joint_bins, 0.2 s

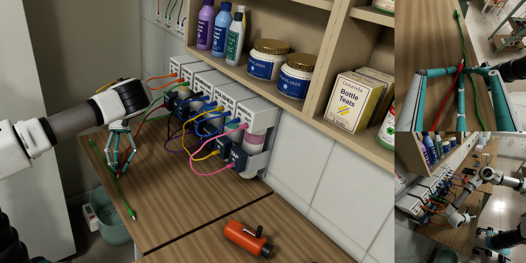R joints 106 0 -123 74 -64 102 105, 438 -25 8, -33 -54 -77, -78 61 -10, 9, tips 0 -17 198, 9 5 197, -2 4 193. Torso joints 293. Base. Camera 126 -899 780, 51 67 -54, 82 -57 8

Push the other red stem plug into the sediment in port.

128 129 128 130 128 128 129 0 128 135 125 120 123 124 137 123 124 128 128 128 128
